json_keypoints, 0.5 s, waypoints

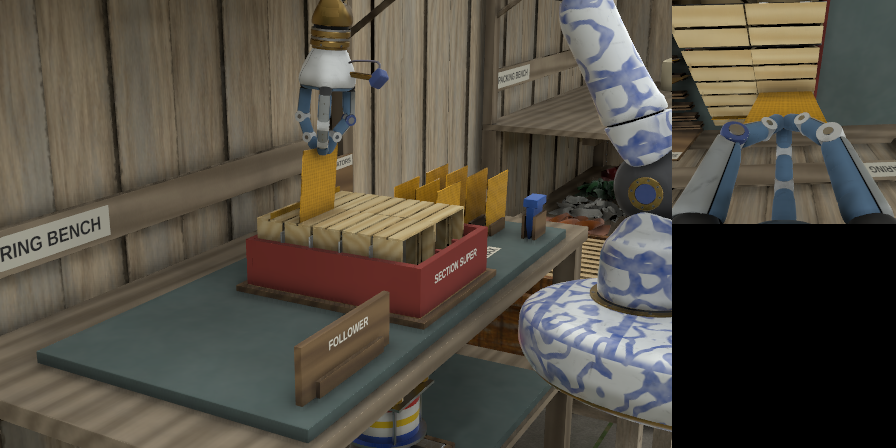R 531 136 1109, 9 2 -100, 52 85 6, 0, tips 0 -8 146, 6 3 146, -8 5 147. Base. Camera -204 1318 1373, 50 -82 -27, -86 -51 -1
{"arm": {"points": [520.4, 133.7, 1228.2, 525.6, 127.8, 1108.0, 536.1, 144.8, 1109.3], "thumb": [0.0, -7.6, 146.1], "index": [6.3, 3.0, 146.2], "middle": [-7.8, 4.7, 146.8]}, "base": [0.0, 0.0, 0.000]}

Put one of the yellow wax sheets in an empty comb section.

{"arm": {"points": [533.0, 137.0, 1220.2, 531.9, 128.8, 1100.1, 542.4, 145.8, 1100.4], "thumb": [0.0, -0.2, 142.4], "index": [-4.1, -1.8, 139.9], "middle": [4.2, -2.3, 138.8]}, "base": [-0.2, -0.1, 0.000]}
